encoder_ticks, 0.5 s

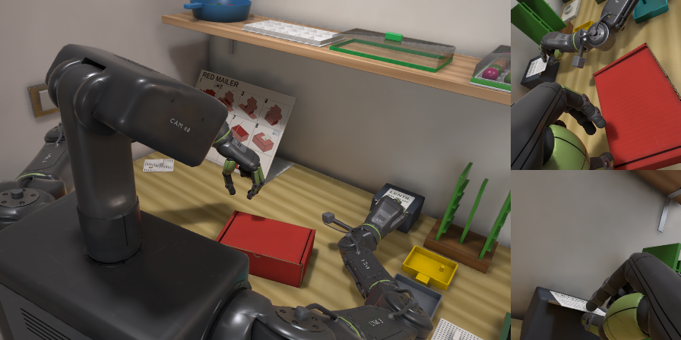R joints 59 22 -75 54 -49 -51 132, 772 -215 81, 89 -6 -46, 42 -32 85, 0, tips 15 37 125, 16 54 126, 7 44 75, -10 40 66, -22 39 60. L joints 84 41 -73 91 99 -68 -23, 521 108 158, 0 0 -100, -34 94 0, 29, tips 15 -25 124, 23 -69 125, 7 -68 125, -10 -40 66, -22 -39 59. Torso joints 456. Base. Camera -228 -303 715, 77 39 -50, 48 -88 6
2717,2294,1196,2664,1490,1469,3546,0,15,37,125,16,54,126,7,44,75,-10,40,66,-22,39,60,3003,2514,1213,3080,3177,1272,1787,29,15,-25,124,23,-69,125,7,-68,125,-10,-40,66,-22,-39,59,456,0,0,2048

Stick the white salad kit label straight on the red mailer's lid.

2727,2275,1197,2620,1479,1488,3565,0,15,48,121,18,42,122,7,44,72,-10,40,64,-21,39,58,3003,2514,1213,3081,3177,1272,1788,29,15,-25,124,23,-68,125,7,-68,125,-10,-40,66,-21,-39,59,456,0,0,2048
